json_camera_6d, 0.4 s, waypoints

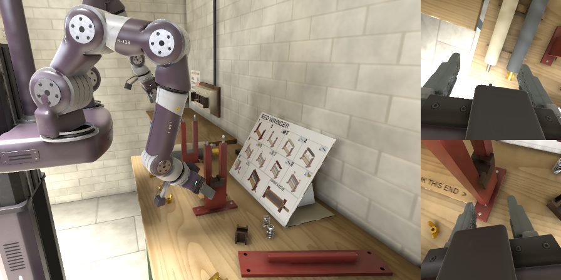R -22 156 818, 49 48 73, 75 20 -63, 52. L -256 -174 1250, 25 78 57, 46 42 -78, 94. Base. Camera 499, -1 -95 -30
{"right": {"position": [-0.022, 0.156, 0.818], "rotation": [0.450, -0.855, 0.258, 0.747, 0.202, -0.633], "gripper": 0.052}, "left": {"position": [-0.256, -0.174, 1.250], "rotation": [0.850, -0.460, 0.256, 0.461, 0.416, -0.784], "gripper": 0.094}, "base": [0.000, 0.000, 0.000]}

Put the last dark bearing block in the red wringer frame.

{"right": {"position": [0.027, 0.193, 0.763], "rotation": [0.161, -0.904, 0.397, 0.973, 0.079, -0.216], "gripper": 0.052}, "left": {"position": [-0.256, -0.174, 1.250], "rotation": [0.850, -0.460, 0.255, 0.461, 0.417, -0.783], "gripper": 0.094}, "base": [0.000, 0.000, 0.000]}
